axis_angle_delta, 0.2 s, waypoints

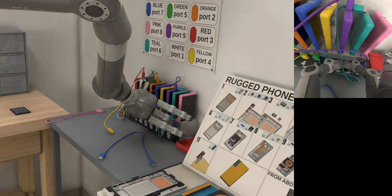R 711 -239 53, 75 -29 -60, -28 -95 10, 0, tips 0 -12 158, 30 116 164, 0 8 160, -30 116 165. Base. Camera -263 -810 473, 80 53 -29, 56 -83 4

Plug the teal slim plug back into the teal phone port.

position: -0.7 0.3 0.7; thumb: 0.0 0.4 -0.2; index: 0.0 -0.8 0.5; middle: 0.0 -0.8 -0.4; ring: 0.0 -0.7 0.5
base: 0.0 0.0 0.0
